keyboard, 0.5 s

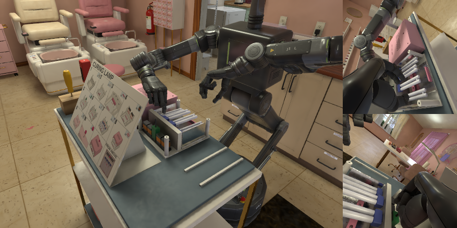R -23 437 729, 19 91 -38, 40 -42 -81, 0, tips 21 44 80, 18 48 125, 6 44 74, -10 40 66, -23 39 60. L 156 402 776, -34 90 -28, 78 10 -62, 30, tips 15 -25 124, 24 -69 126, 7 -69 125, -10 -40 66, -21 -40 59. Base. Camera 577, 1 53 85, 100 -2 0

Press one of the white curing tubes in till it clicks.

L> d18 f19 w7 k2 e12 l2
